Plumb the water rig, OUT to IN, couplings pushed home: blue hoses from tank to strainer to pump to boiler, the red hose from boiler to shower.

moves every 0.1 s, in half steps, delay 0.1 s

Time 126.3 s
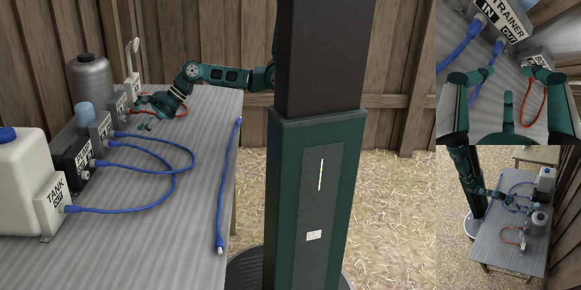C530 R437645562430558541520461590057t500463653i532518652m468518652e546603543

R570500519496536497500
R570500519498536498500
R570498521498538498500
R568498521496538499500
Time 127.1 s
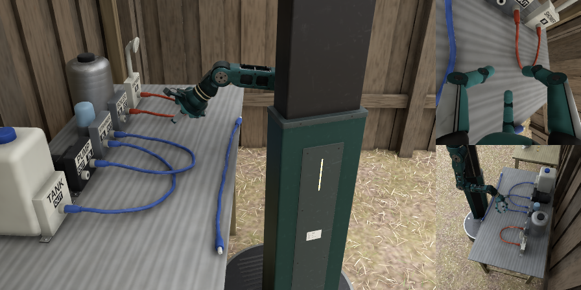C530 R467644571462562568563464568057t500463653i532518652m468518652e567601542

R570500521496538497500
R569500523496538497500
R567500523496538497500
R568500521496538497500
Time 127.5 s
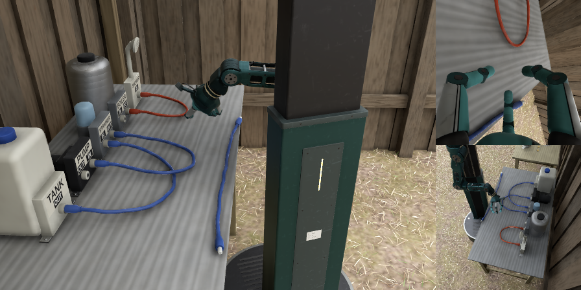C530 R483644576483565574579465550057t500463653i532518652m468518652e573599542

R568498521498536498500
R569498523498536498500
R569500523496538497500
R569502523496538497500
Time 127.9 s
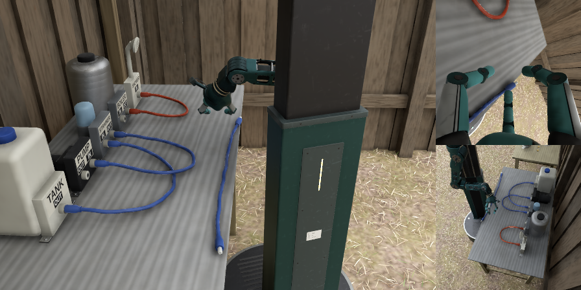C530 R500644582506567574590464525057t500463653i532518652m468518652e578598542

R565506522498536498500
R554526519498528498500
R538544514498520498500
R519548507500512500500
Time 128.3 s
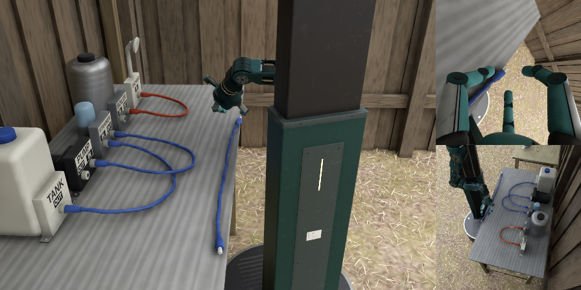C530 R511649585520568570593463509057t500463653i532518652m468518652e580596539

R506542501500504500500
R500526500
hold
hold
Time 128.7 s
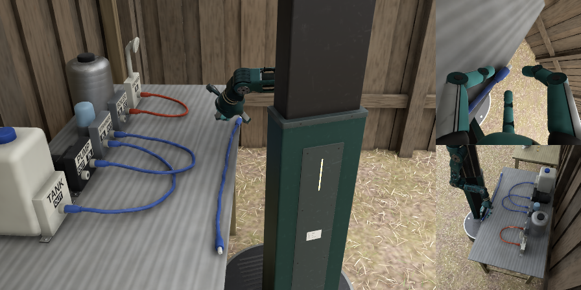C530 R511655585522568570593463507057t500463653i532518652m468518652e580597539

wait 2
R502518502502500498500t500506500i495497500m505497500
R503538505506498499500t500511500i491495500m509495500
R503544507506498499500t500512500i490494500m510494500
R501540504t500512500i490494500m510494500
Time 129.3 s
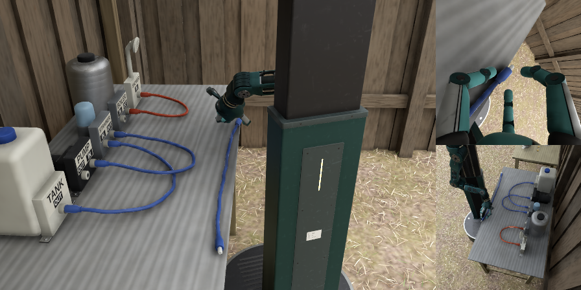C530 R512661586522566572592462506039t500473653i525514652m476514652e579597539

R500526502t500512500i490494500m510494500
R504516499t500511501i490494500m511494500
Rt500498501i498499499m502499499
R508510499498500498500t500499498i495497496m507496495
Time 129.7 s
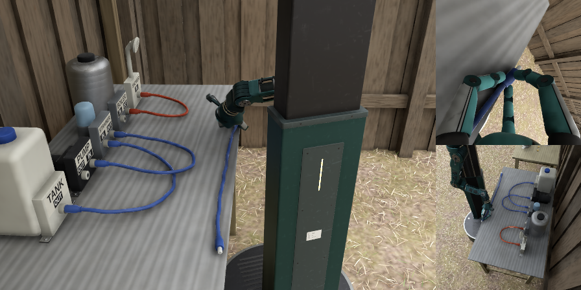C530 R511664586521565573593463507018t500486652i516509653m482510654e577598540

R508510501t500504496i490494493m513492492
Rt500507496i488493493m515491491
Rm513492492
Ri489494495m513492493
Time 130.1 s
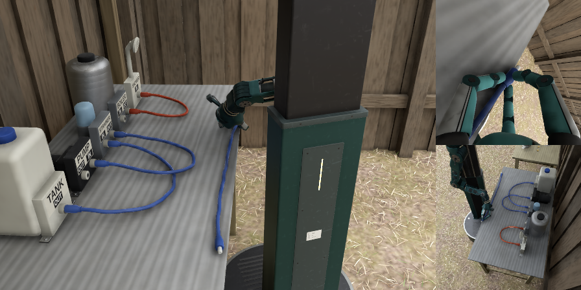C530 R511664587521565573593463507017t500485650i515509651m484509651e578598540

Ri490494495
R504506499
R506496499
R506484499
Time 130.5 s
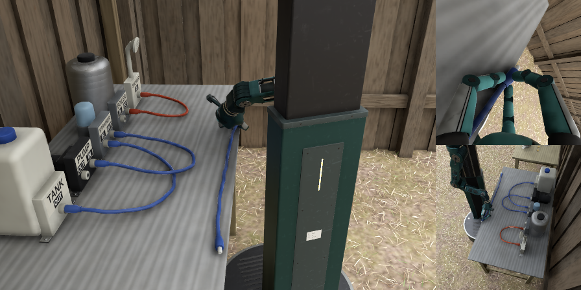C530 R512664586521565573592462507016t500485650i514508650m484509651e578598540

R502466498i492495496m512492493
R500460498t500504498i500499500m508494495
R500472500m508493495
Rt500505498i501500501m508493496
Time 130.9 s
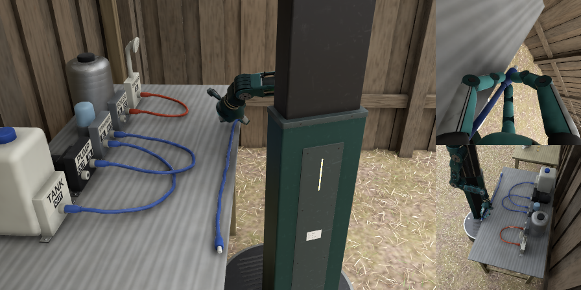C530 R512657586521565573592462507015t500485650i512507650m484509651e580597539

Ri500499500m507493496
Ri500499500m507493496
Ri500499500m507492496
Ri500499500m507492495
R498488500i500499500m507492495
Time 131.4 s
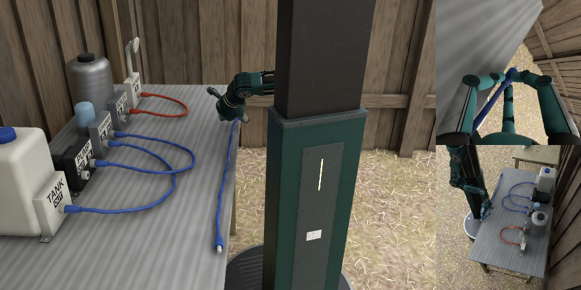C530 R512657586522565573592462507015t500485651i513507650m484509651e580597539

R496466499i501499500m507491495
R474458496500498500500i501499500m507491495
R439464490500494500500t499506497i501499500m507491495
R409474486500492500500i501499501m507491496
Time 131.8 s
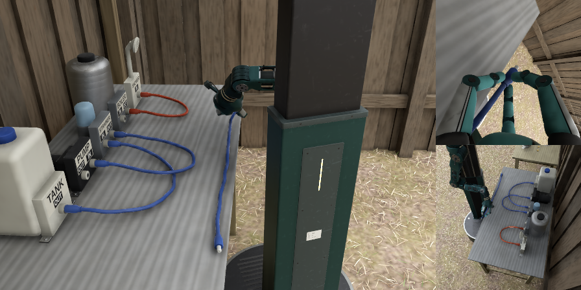C530 R503649585519566573592463509016t500485651i513508650m484509651e576598541

R393484483500492500500i501499501m507491496
R389490483500490498500t499507497i501499501m507491496
R391490483500490500500i501499500m507490495
R393490483500490500500i501499500m507490495
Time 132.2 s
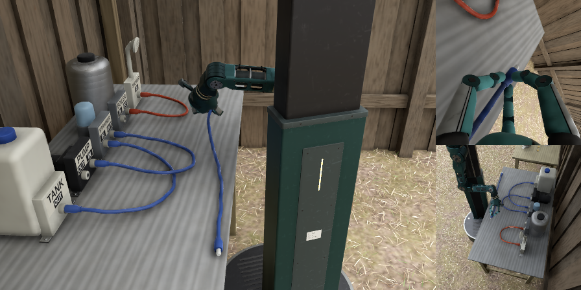C530 R483647582515565574591462515016t500485650i513508651m484509652e556603543

R391490483498490500500i501499500m507490495
R391490483498490500500t499507496i500498500m508490494
R391490483500488502500t499508495i499497499m509489493
R395492486500486502500t499509495i497496498m510488492
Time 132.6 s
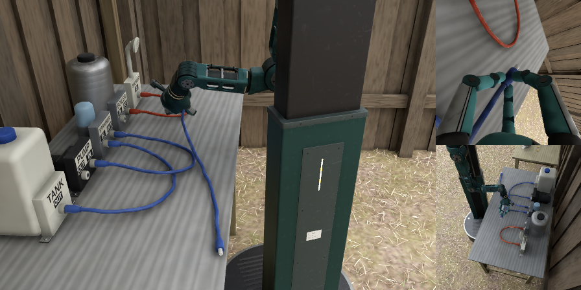C530 R459645578510565575590462522016t500485650i514508651m484509651e535602542

R405492487500484502500t499510495i497496498m511487492
R424494492500476502500t499510495i497496498m511487492
R448498498500468502500i497496499m511487493
R469502503502464502500i498496499m511487493
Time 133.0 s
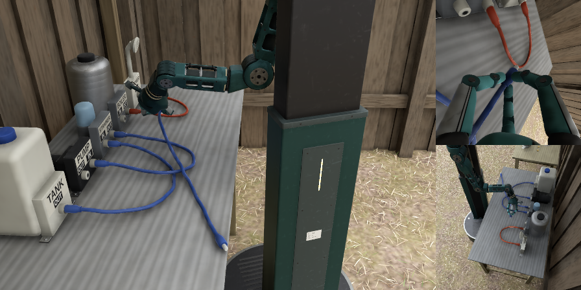C530 R442644577496565576585462536015t500485650i513508650m484509651e525600542

R483502505501462504500t499508496i500498500m509488494
R493504507502460502500t499506497i501498500m507491495
R496504510502460502500i501498500m507491495
R498504510504462503500t499507497i501498500m507491495
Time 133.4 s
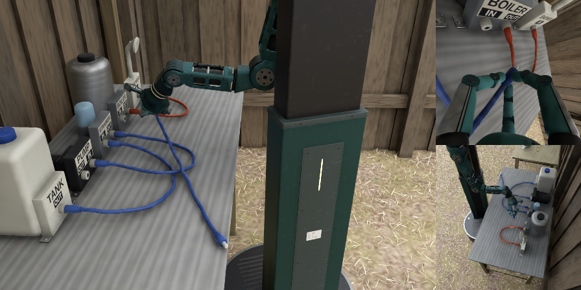C530 R439644578474564573572463559016t500485650i513508651m484509651e532602543

R500504510504462503500t499507497i501498500m507491495
R500506510502460502500t499507497i501498500m507491495
R500504512502460502500t499507497i501498500m507491495
R500504512504462503500t499507497i501498500m507491495
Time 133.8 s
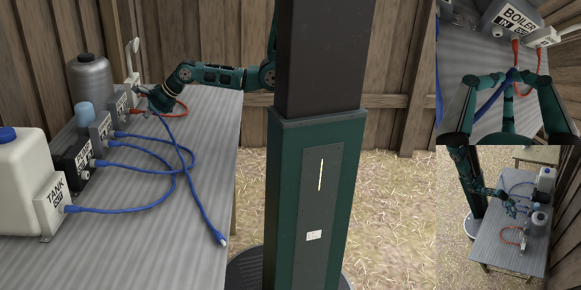C530 R438645580453562563553463576016t500485650i514508651m484509651e539603544

R498506512504462503500t499507497i501498500m507491495
R498506512504460503500t499507497i501498500m507491495
R498504510502460502500i501498500m507491495
R498504510502462502500t499507496i501498500m507491495
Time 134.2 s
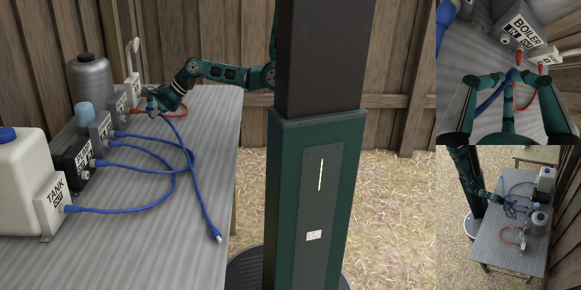C530 R437647582434559546528462588016t500485651i514508651m484509651e541603545

R498504512504462503500t499507496i501498500m507491495
R496504512504460501500i501498500m507491496
R496506512504460501500t499507497i501498500m507491496
R494508513504462503500i501497500m507490495
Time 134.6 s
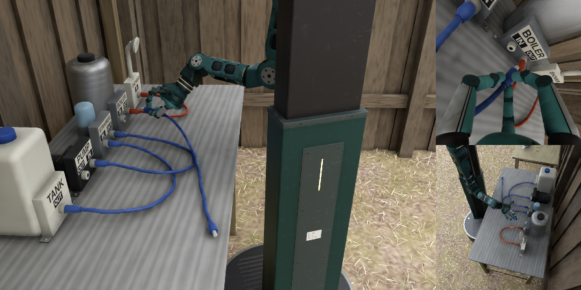C530 R436648584424558529505460592016t500485650i514508651m484509651e537602549

R490512513502462502500t499507497i501498500m507491495
R482518513502466500500i501498500m507491495
R472528512502472500500i501498500m507491496
R464532509502482500500i501498500m506491496
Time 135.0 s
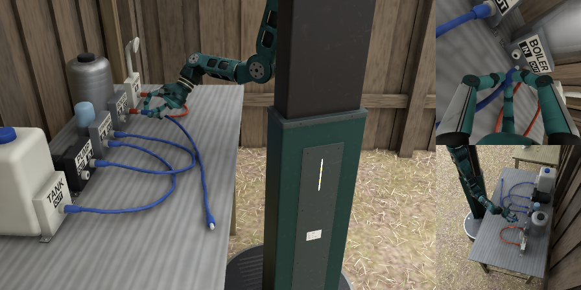C530 R433652586418556510483459590016t500485650i514508651m484509651e529600557

R465532505t499508496i501497500m507490495
R476522500t499509495i499496499m509489494
R490510500t499510495i498495498m510488493
Rt499509495i500496499m509489494
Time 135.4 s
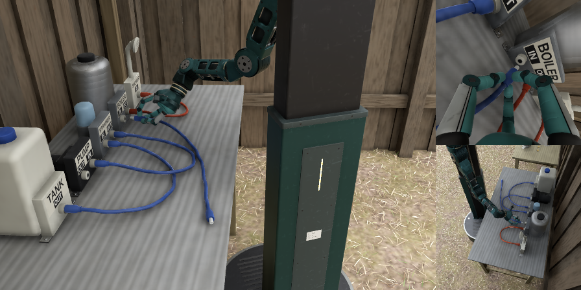C530 R427657586418556508481458589015t500485650i513508651m484509651e523597560

Rt499507496i501498500m507491495
Rt499507497i502498501m507491496
Rt499507497i501498500m507491495
Rt499507497i501498500m507491496
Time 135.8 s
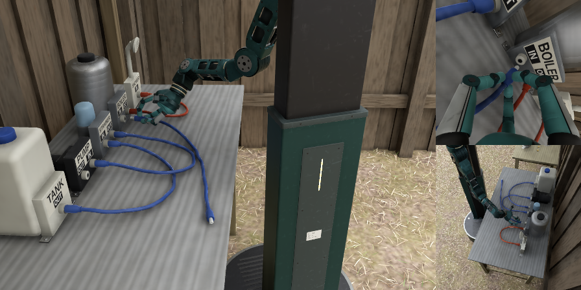C530 R427657587418556508481458589016t500485650i514508651m484509651e523597561

Ri501498500m507491496
Ri501498500m506491496
R494500499500498500500i501498500m507491496
R484500498t499507496i501498500m507491495
